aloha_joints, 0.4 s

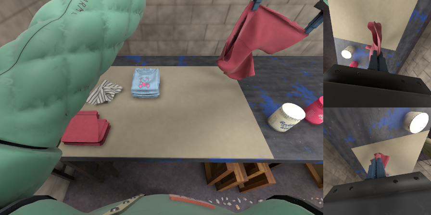R joints 96 67 -86 70 104 -98 -84, 825 -685 1221, 1 26 -97, -100 1 0, 3. L joints 109 -19 -97 42 111 -94 -30, 829 -394 1315, 0 0 -100, 100 -1 0, 3. Torso joints 769. Base. Head 0 52. Camera 140 -10 1521, 61 0 -79, 0 -100 -1
[1.903, -0.328, -1.686, 0.738, 1.943, -1.648, -0.518, 0.03, 1.676, 1.162, -1.495, 1.225, 1.810, -1.711, -1.462, 0.02, 0.769, 0.000, 0.000, 0.000, -0.001, 0.899]

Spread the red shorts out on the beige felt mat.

[1.898, -0.362, -1.678, 0.707, 1.935, -1.652, -0.513, 0.05, 1.671, 1.178, -1.489, 1.211, 1.798, -1.720, -1.492, 0.05, 0.769, 0.000, 0.000, 0.000, -0.001, 0.899]
